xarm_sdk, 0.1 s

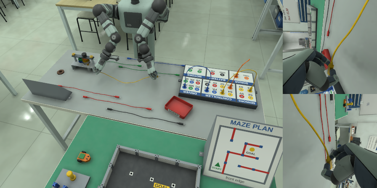R 601 -128 78, 1 -59 -80, 100 6 -3, 2, tips 15 28 90, 15 48 91, 5 37 54, -9 35 49. L 559 289 78, -11 56 -82, -99 -14 4, 2, tips 15 -28 89, 16 -48 91, 6 -37 54, -9 -35 49. Base. Camera 1481 505 925, -65 -23 -73, -28 96 -5
right.set_servo_cartesian([601.2, -128.4, 78.0, -178.2, 36.4, 94.2])
right.set_gripper_position(19)
right.move_thumb(14.6, 28.0, 89.8)
right.move_index(15.4, 48.1, 91.3)
right.move_middle(5.4, 36.9, 54.1)
right.move_ring(-8.5, 34.7, 48.5)
left.set_servo_cartesian([559.1, 289.4, 77.8, 177.4, 34.5, -83.4])
left.set_gripper_position(23)
left.move_thumb(15.1, -27.6, 89.4)
left.move_index(15.6, -47.8, 91.0)
left.move_middle(5.6, -37.0, 54.1)
left.move_ring(-8.6, -34.6, 48.6)
base.move(0.0, 0.0, 0.0)

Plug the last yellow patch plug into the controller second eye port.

right.set_servo_cartesian([591.7, -116.0, 114.6, -176.4, 29.1, 91.2])
right.set_gripper_position(0)
right.move_thumb(15.0, 34.9, 86.6)
right.move_index(16.6, 41.2, 87.3)
right.move_middle(5.4, 37.9, 52.6)
right.move_ring(-8.5, 35.1, 47.2)
left.set_servo_cartesian([560.7, 292.5, 113.9, 175.3, 25.1, -83.0])
left.set_gripper_position(0)
left.move_thumb(15.8, -33.9, 86.4)
left.move_index(16.8, -41.1, 87.4)
left.move_middle(5.6, -38.1, 52.6)
left.move_ring(-8.6, -35.1, 47.3)
base.move(0.0, 0.2, 0.0)
